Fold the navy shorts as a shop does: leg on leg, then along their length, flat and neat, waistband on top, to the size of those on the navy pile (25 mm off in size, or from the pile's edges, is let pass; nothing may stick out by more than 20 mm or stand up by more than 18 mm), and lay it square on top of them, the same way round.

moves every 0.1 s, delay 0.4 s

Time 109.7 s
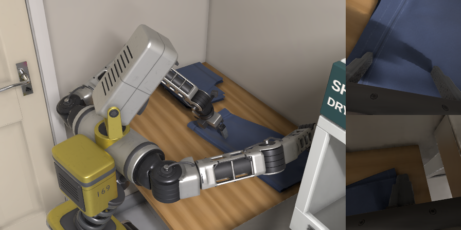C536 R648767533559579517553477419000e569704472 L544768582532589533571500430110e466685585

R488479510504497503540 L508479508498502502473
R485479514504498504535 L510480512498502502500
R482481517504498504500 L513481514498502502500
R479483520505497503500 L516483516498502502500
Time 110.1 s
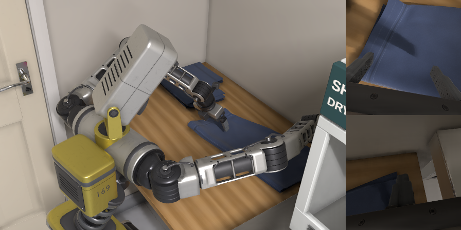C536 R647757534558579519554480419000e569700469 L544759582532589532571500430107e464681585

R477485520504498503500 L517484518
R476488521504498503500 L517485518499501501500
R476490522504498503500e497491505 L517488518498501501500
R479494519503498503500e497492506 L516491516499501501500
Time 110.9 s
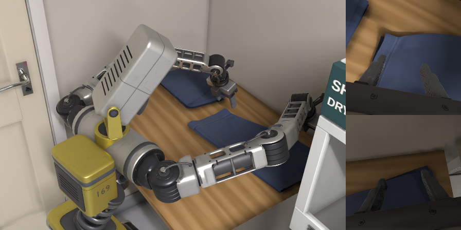C536 R631742548548581533562496421065e568691468 L556742594528592526568500426065e469684582

hold
R506506497501501499475 L500505504501501500475
R512512494502502498460 L500510507501501499460
R517517492502502498476 L501513509501501499460
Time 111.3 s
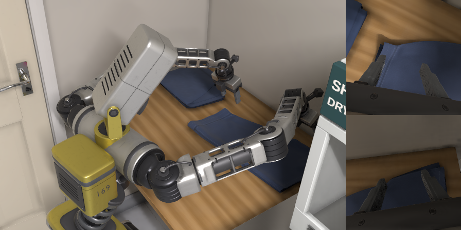C536 R625740554546581536563499422065e567690470 L560740599527593524567499425065e473687579

R519518492502502498475 L502515511501501499471
R520521490502502497500 L501517512501502499500
R522522489503503496500 L501517513501502499500
R522522489503503496500 L501517513501502499500
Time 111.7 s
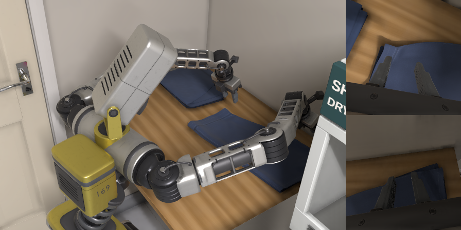C536 R628743553547580537562499422025e568691469 L560742600528593524566500425029e473688580

R522522490503503497500 L502517513501501498500
R520521491503503497500 L501517513502501498500
R518520492502502497500 L501516511
R516517492502502497500 L501513509501501499500
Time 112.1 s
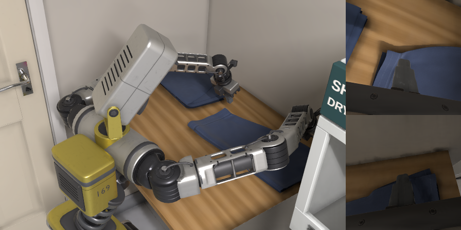C536 R637752548552576538559500419000e569697468 L561749605530592525564500423000e473693581

R513513494 L501511507
R508507496501501499500 L500506505500501500500
L500501501500501500500
hold
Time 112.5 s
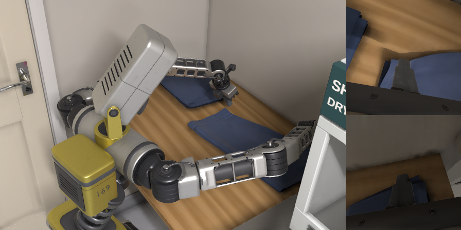C536 R646761544557573538556500417000e570704469 L561756611533591526563500422000e473698582

hold
R500501500 L499503500
R500503500 L498506500
R501504500 L498508500
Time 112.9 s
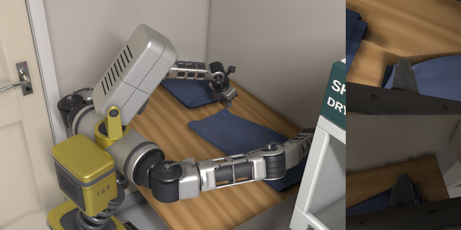C536 R649765542559571539555501416000e570707469 L562759613533591526561500421000e474700582

R501504500 L498508501
R500504500 L499509500
R500505500 L499510500
R501505500 L500510500
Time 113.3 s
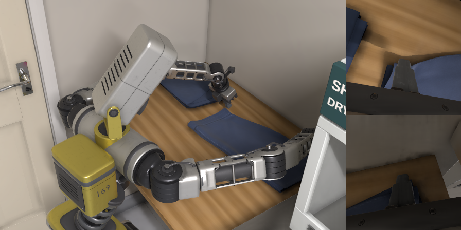C536 R649765542559571539554500416000e570708470 L561761613533591526562500421000e473700583

R501505500 L501510501
R500504500 L502509501
R500504500499499499500 L502508501
R500504500 L502507501
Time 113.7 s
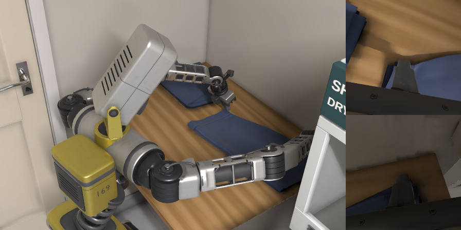C536 R650767542559571539554500416000e570709470 L561764613533591526562500421000e473702584

R501503500500500500500 L502507501
L501504501500499500500
R500502500
hold
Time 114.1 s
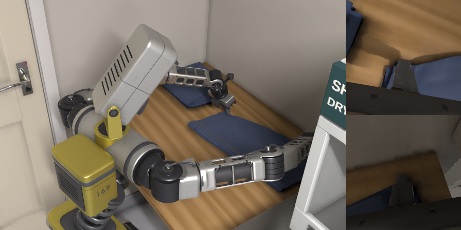C536 R650769542559571539554500416000e570710471 L561768613533591526562500421000e474705583

hold
L499502501
L498502502
L498503503500499501500
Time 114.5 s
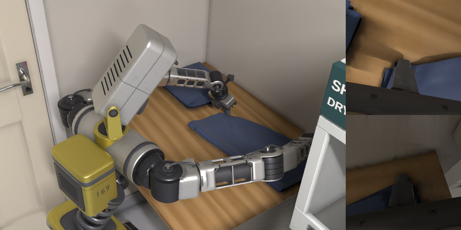C536 R650769542559570539555500416000e569711471 L562770614533590527562500422000e475706582

L497502504
L496502504500499500500
L495503505500498500500
L496502505
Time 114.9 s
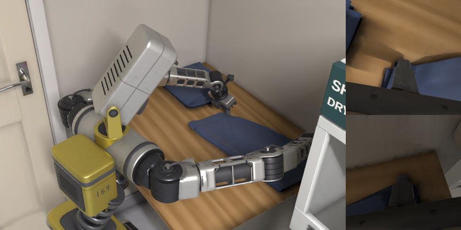C536 R650769542559570539555500416000e569711471 L561770614534590527562500422000e474706582

L496502504500499501500
L496502504
L497502504
hold
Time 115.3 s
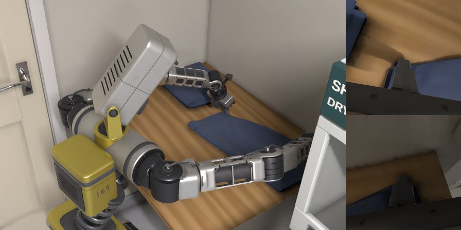C536 R650769542559570539555500416000e569711471 L560770615533590527564500423000e474706583

L498502502500499500500
hold
hold
hold
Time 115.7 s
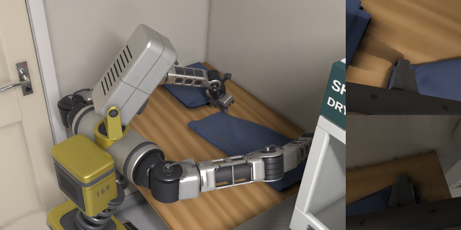C536 R650769542559570539555500416000e569711471 L559770616533590527564500423000e473705584

R499497499 L499498502
R499493498 L499493502
R498489498 L499489501
R497487498 L500488500
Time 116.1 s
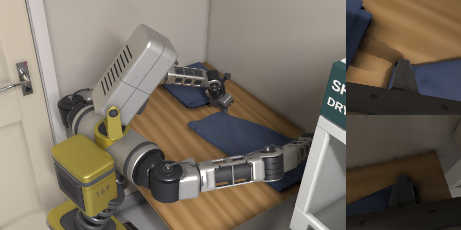C536 R650769542559570539555500416000e569711471 L559770616533590527565499424000e472705584

R497487498 L501487500
R496488499 L501487499
R494488502498500502500 L500488494500501501500
R489488506497499504520 L499488488499501502520
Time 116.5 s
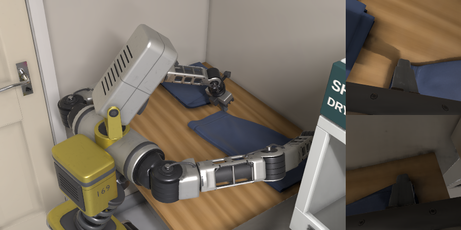C536 R649767542559571539555500416000e570708469 L559767617533590527565500424000e472704584

R482487511497499505500 L498488480499501502500
R477487514497500506519 L498488472499502502535
R472488518497500506500 L498488465499502501500e497479498
R469490521496499505516e494486514 L499490460499502501515e499480496
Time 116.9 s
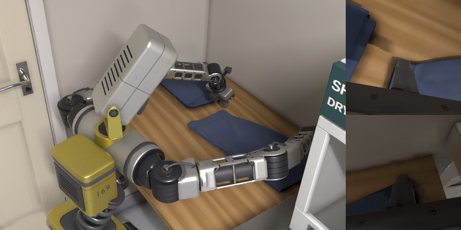C536 R648761541559572538555499416000e570704467 L559762616532591527564500423000e472701584

R470492521496499505500 L499493458499502502500
R472495521496500506516 L501495458498502502516
R474499520497500505500 L504498457498501502500
R474500520497499504500 L506501457498501502500
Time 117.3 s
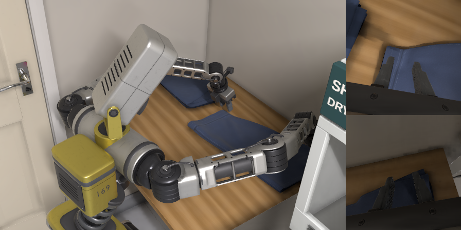C536 R638756548552578535556500417035e569700470 L558756604531592525562501422035e470693584

R474502519497499504500 L508503455499502502500
R475504519497499505500 L510503455
R478505517497499505500 L511504456499501501500
R480504516498500504500 L511504460498501502500
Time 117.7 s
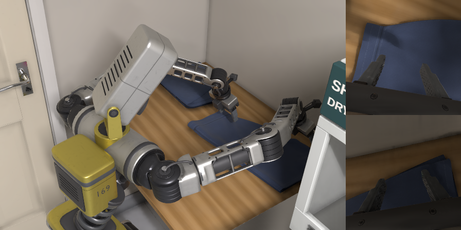C536 R625753557546584531556500417067e566696477 L558754585529593523561501420066e472688580

R484505513498500503500 L510505466
R487505510498499503500 L509505472499501501500
R490506507498500502500 L508506478499501501500
R493506506499500502500 L508507483
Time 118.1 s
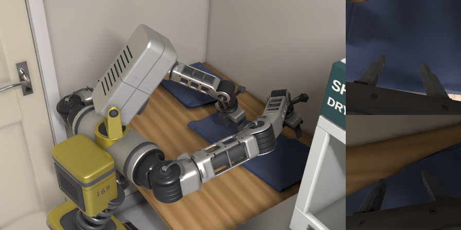C536 R615754564540587528557500418067e563696485 L562755568528594521559501419066e479688572

R495508504 L507507486
R496508503499500501500 L505508489500500501500
R497507503 L505508492
R498506502499500501500 L504506494499500500500
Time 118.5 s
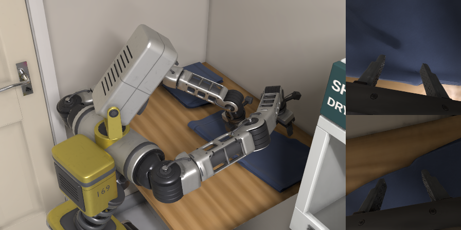C536 R608757570535590525557500418067e560698491 L566758553525595519558501418066e485691563

R500504500 L502504496
L501501499500500500500
hold
hold
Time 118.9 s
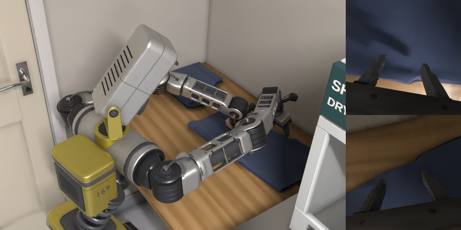C536 R606760571534591524558500418067e559700493 L569760548524595519558501418066e488694558

R500503500 L499503500
R500506500 L500506500
R500509500 L500508500
R500510500 L500509500
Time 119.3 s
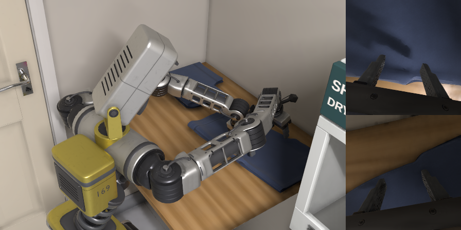C536 R606761572533592523558500418067e558701494 L570762546524595518558501418066e489695557

R500510500 L500510499500500499500
R500510500 L500510499
R500509500501500499500 L500508500
R500507501 L500506500
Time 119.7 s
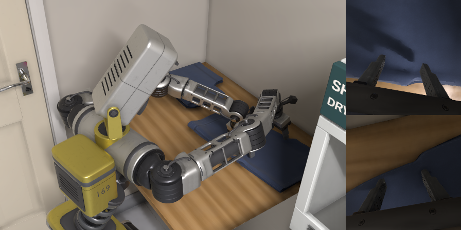C536 R606763572533592523558500418067e558702494 L570764546524595518558501418066e489696557

R500503500500500500500
hold
L500501500
hold
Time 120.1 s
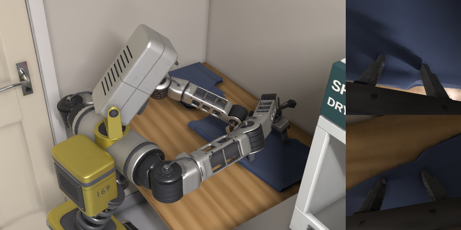C536 R606768572534591524558500418067e559704494 L570768546525595518558500418066e489698558

L500500500
hold
R500501500 L500501500
R500502501 L501503500
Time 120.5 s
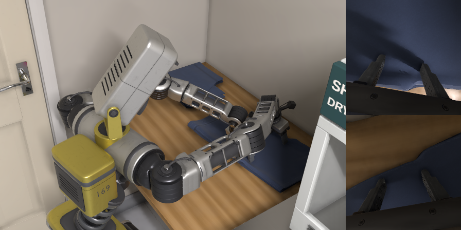C536 R606769572534591524558500418067e559705494 L570769546525595518558500418066e489699558

R501503501 L501504501
R501503501 L501504501
R501504501 L501505501
R501504501 L501505501500501500500
R501504501
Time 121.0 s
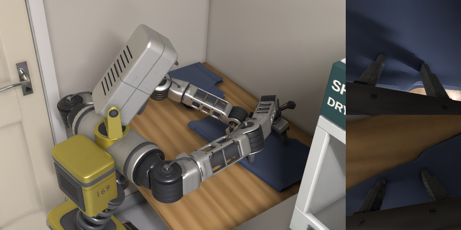C536 R606769572534591524558500418067e558705494 L570770546525595518558500418066e489699557

hold
R502504500
R502505500
hold
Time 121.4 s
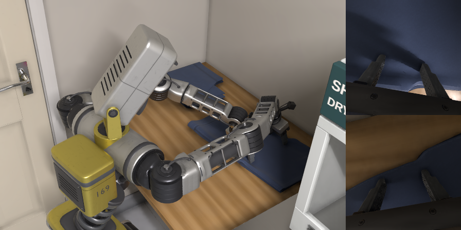C536 R606770572534591524558500418067e558706495 L570770546526595518557500418066e489700557

L501504501
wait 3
L501505501
hold
hold
R501505500500500500494 L501504501500500500494
hold
hold
R501505500 L500505501
R501505500500500501494 L500505501500500501495
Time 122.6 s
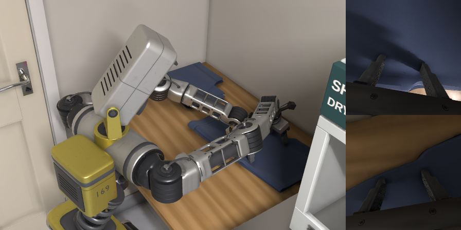C536 R607770572534591524558500418067e558706495 L570770546526595518557500418066e489700557

hold
hold
L501505500
R501505500499500500495 L501505500500500500495
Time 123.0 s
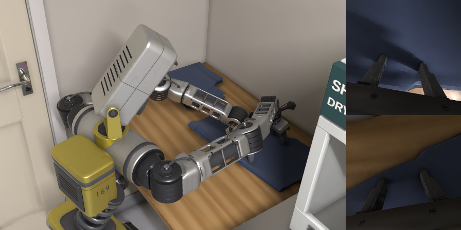C536 R607770572534591524558500418061e558706495 L570770546526595518557500418060e489700558

hold
hold
hold
R501505500500500501495 L500505500500500501494
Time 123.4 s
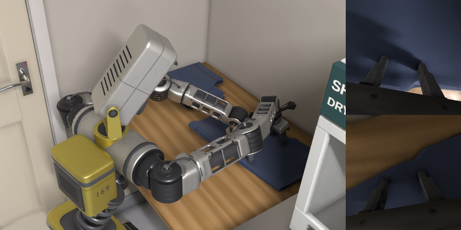C536 R607770572534591524558500418051e558706495 L570770546525595518558500418051e490700557

hold
hold
hold
R501506499499500500494 L500505501500500500495
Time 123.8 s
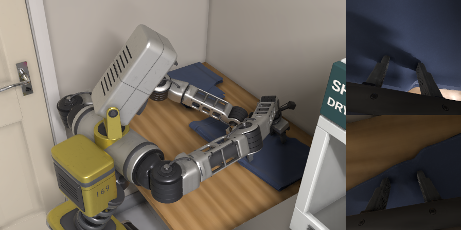C536 R607770572534591524558500418046e558706495 L570770546526595518558500418045e489700557

hold
L500506501
hold
R500506500500500501495 L500505500500500501494
hold
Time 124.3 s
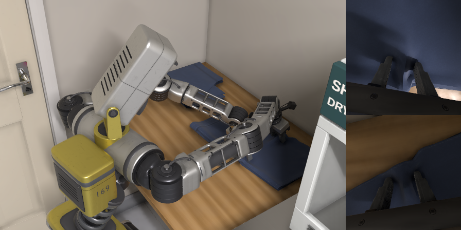C536 R607770572534591524558500418040e558706496 L570770546526595518558500418041e489700557

hold
hold
R500505499499500500494 L500506500500501501495
hold
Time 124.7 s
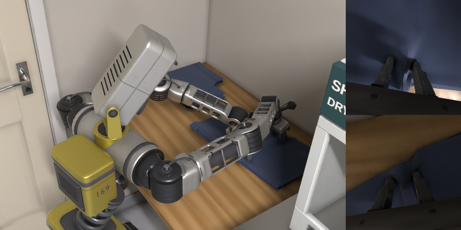C536 R607770572534591524558501418036e558707495 L570770546526595518558500418036e490700557

L500505500
R500506500
hold
hold
R500506499500500501495 L499505500499500500494
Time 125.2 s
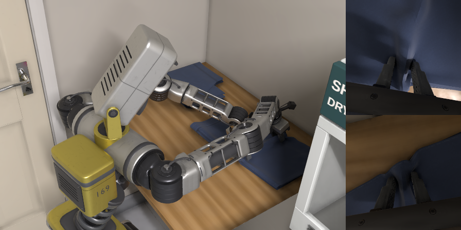C536 R607770572534591524558500418030e558706495 L570770546526595518557500418031e490700557

hold
L500506500500500501500
hold
R500505500499500501494 L500505500500500501494
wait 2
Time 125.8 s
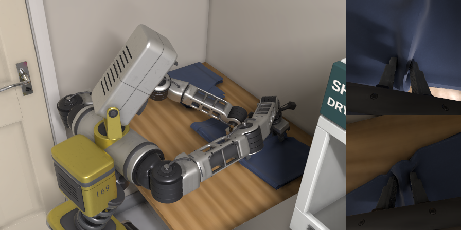C536 R607770572534591525558501418026e558706495 L570770546526595517557499418026e489700558

R500506499 L500506500
R500506499499500500495 L500506500500500501494
hold
R500505500
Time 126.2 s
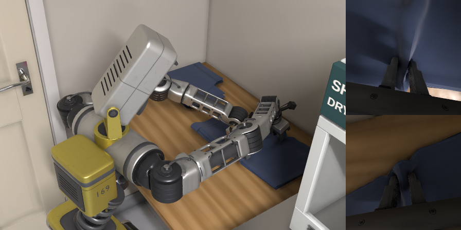C536 R607770572533591524558500418021e558706495 L570770546526595518558500418021e489700557

hold
R500505500500500501495 L500505500500501500495
hold
hold
L500506500
